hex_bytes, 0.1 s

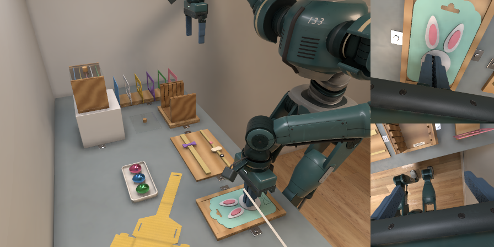R 34 271 1053, 0 100 0, -36 0 93, 110. L 159 543 490, -1 100 -1, -37 0 93, 3. Base. Camera 575, -1 53 85, 100 1 0

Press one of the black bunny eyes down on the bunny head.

8008008008008008000007FC7FB819800800800F07800800800
